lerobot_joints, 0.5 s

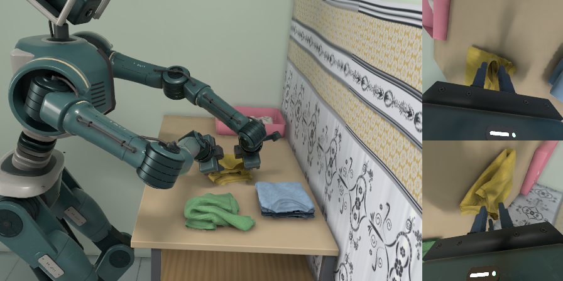R joints 71 30 -97 106 -149 32 -73, 482 60 58, 46 68 -57, -14 69 71, 26. L joints 85 -18 -123 29 82 -99 -126, 571 73 57, 7 68 -73, 14 -73 -67, 26. Torso joints 340. Base. Camera 344 -1238 646, 8 93 -37, 100 -6 6
{"right_j1.pos": 70.9, "right_j2.pos": 29.9, "right_j3.pos": -97.2, "right_j4.pos": 105.9, "right_j5.pos": -149.0, "right_j6.pos": 31.7, "right_j7.pos": -72.8, "right_grip.pos": 24, "left_j1.pos": 84.8, "left_j2.pos": -17.9, "left_j3.pos": -122.7, "left_j4.pos": 29.2, "left_j5.pos": 82.3, "left_j6.pos": -99.3, "left_j7.pos": -126.2, "left_grip.pos": 23, "t1.pos": 340.1, "forward.pos": 0.0, "left.pos": 0.0, "turn_left.pos": 0.0}

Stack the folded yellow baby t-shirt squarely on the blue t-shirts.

{"right_j1.pos": 73.4, "right_j2.pos": 34.3, "right_j3.pos": -97.5, "right_j4.pos": 111.1, "right_j5.pos": -146.2, "right_j6.pos": 33.4, "right_j7.pos": -73.3, "right_grip.pos": 24, "left_j1.pos": 85.1, "left_j2.pos": -20.3, "left_j3.pos": -121.2, "left_j4.pos": 24.8, "left_j5.pos": 82.5, "left_j6.pos": -99.9, "left_j7.pos": -127.1, "left_grip.pos": 23, "t1.pos": 340.2, "forward.pos": 0.0, "left.pos": 0.0, "turn_left.pos": 0.0}
